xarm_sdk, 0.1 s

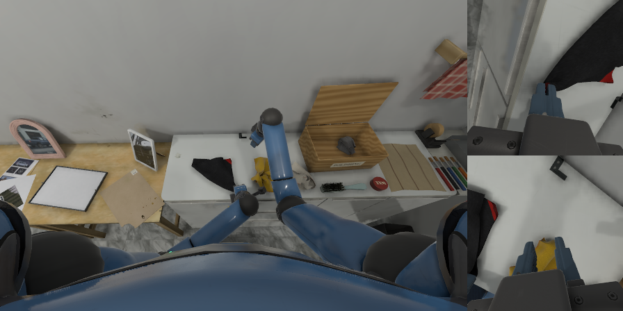R 601 -105 150, 24 12 -96, 71 -70 9, 29. L 399 -18 26, 52 14 -84, 83 18 53, 3. Base. Head 0 58. Camera 99 0 832, 53 0 -85, 0 -100 0
right.set_servo_cartesian([601.0, -105.2, 150.2, 174.6, -14.8, 47.1])
right.set_gripper_position(258)
left.set_servo_cartesian([398.5, -17.9, 26.4, 147.7, -1.5, 103.1])
left.set_gripper_position(23)
base.move(0.0, 0.0, 0.0)
head.move(0.1, 57.9)

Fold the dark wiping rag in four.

right.set_servo_cartesian([598.6, -78.1, 138.0, 175.8, -12.4, 47.3])
left.set_servo_cartesian([398.5, -18.0, 26.3, 147.7, -1.5, 103.1])
left.set_gripper_position(39)
base.move(0.0, -0.1, 0.0)
